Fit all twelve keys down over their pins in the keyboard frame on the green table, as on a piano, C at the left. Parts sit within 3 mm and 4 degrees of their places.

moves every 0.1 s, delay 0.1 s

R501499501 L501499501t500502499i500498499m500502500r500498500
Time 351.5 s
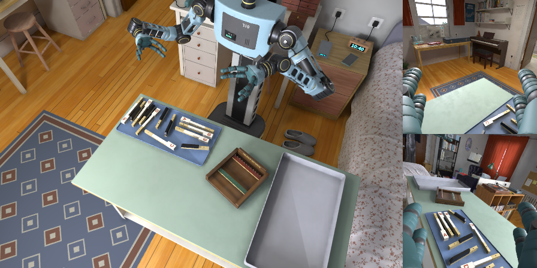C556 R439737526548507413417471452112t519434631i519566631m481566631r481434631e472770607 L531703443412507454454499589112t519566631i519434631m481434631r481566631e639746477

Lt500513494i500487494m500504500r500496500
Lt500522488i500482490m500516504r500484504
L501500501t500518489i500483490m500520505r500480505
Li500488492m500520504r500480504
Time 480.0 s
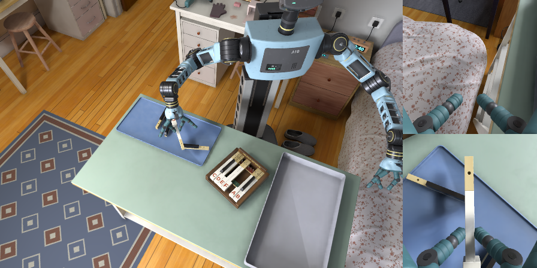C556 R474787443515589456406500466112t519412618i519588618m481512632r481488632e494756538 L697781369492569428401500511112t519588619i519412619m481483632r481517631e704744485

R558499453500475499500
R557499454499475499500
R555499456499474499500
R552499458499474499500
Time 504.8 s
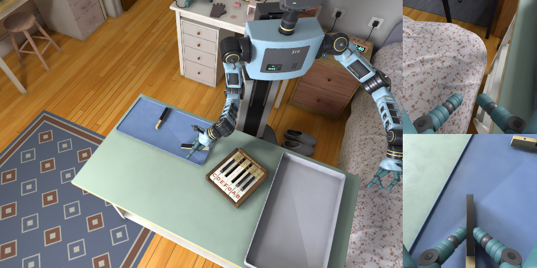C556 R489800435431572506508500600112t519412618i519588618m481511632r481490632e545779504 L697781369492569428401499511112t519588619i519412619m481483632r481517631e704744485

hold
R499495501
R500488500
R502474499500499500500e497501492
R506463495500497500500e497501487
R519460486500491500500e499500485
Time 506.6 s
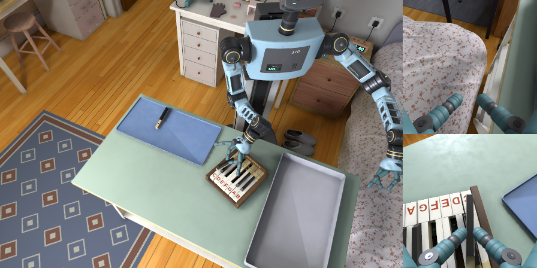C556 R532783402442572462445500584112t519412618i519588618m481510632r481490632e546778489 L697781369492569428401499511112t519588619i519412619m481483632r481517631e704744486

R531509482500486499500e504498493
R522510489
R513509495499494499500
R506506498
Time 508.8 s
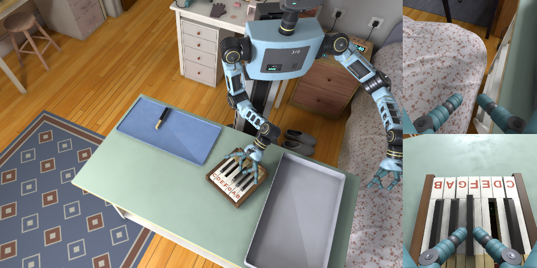C556 R546791394449570450430500572112t519412618i519588618m481510632r481490632e546777488 L697781369492569428401499511112t519588619i519412619m481483632r481517631e704744486

hold
hold
hold
Rm500507500r500493500
Rm500509499r500491499
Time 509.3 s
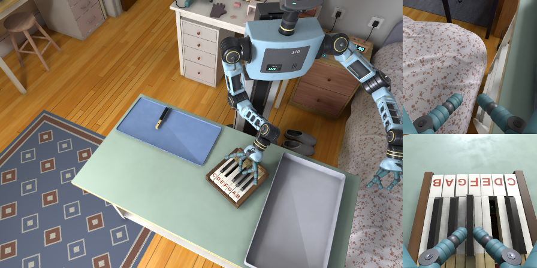C556 R546792394450571450430500571112t519412618i519588618m481511632r481490632e546777489 L697781369492569428401499511112t519588619i519412619m481483632r481517631e704744486

hold
Rm500507499r500493499
Rm500501500r500499500
Rm500498500r500501500
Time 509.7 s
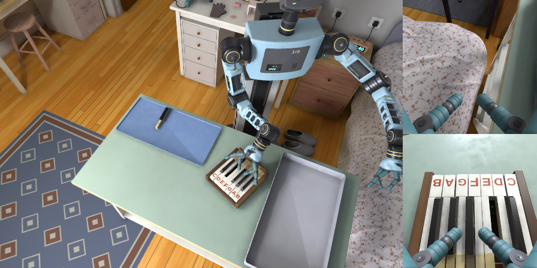C556 R546792394450571450430500571112t519412618i519588618m481519631r481481631e546777489 L697781369492569428401499511112t519588619i519412619m481483632r481517631e704744486

Rr500503500
Rr500502500
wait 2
R495496503500499499500
R491492508
R479489518500497500500
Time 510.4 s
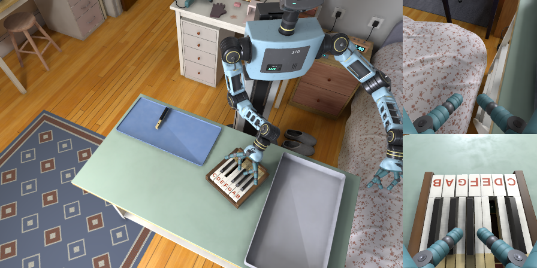C556 R546792394450571450430500571112t519412618i519588618m481517631r481483631e546777489 L697781369492569428401499511112t519588619i519412619m481483632r481517631e704744486

R467489528500496500500
R455492538500495500500e468507538
R449495545501494500500e463505547
R445497548501494500500e459501554
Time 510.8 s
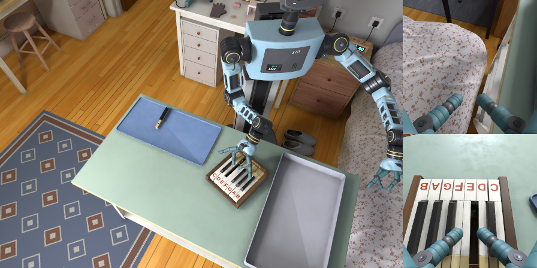C556 R538789401453571448427501568112t519412618i519588618m481517631r481483631e541779497 L697781369492569428401499511112t519588619i519412619m481483632r481517631e704744486

R443499548501494501500e460495558
R441499543500493501500e461490556
R438499535500493501500e462486550
R434499525500493500500e463484540
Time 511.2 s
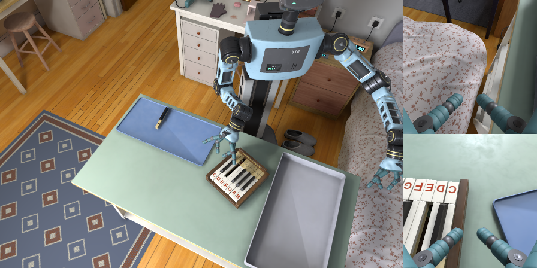C556 R520788416457572445422501563112t519412618i519588618m481517631r481483631e527779515 L697781369492569428401499511112t519588619i519412619m481483632r481517631e704744485

R431499518500494500500e465482532
R430499519500494500500e469479531
R431499525500495501500e473476535
R435499535500495501500
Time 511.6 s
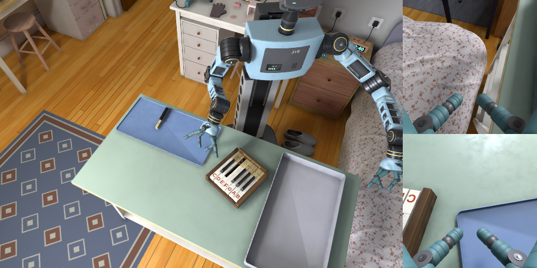C556 R498788423462572442417501556112t519412618i519588618m481517631r481483631e515773527 L697781369492569428401499511112t519588619i519412619m481483632r481517631e704744485

R440499543500496501500
R447499551500496500500
R454499558500495500500e516465549
R463499564500495500500e535470545
